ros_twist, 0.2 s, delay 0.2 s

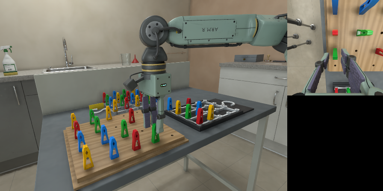R 548 150 81, 0 0 -100, 92 39 0, 34. Camera 146 228 281, 96 -11 -27, -13 -99 -4

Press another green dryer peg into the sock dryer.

twist: {linear: {x: 0.000, y: 0.000, z: -0.008}, angular: {x: 0.00, y: 0.00, z: 0.00}}
gripper: {position: 0.007}
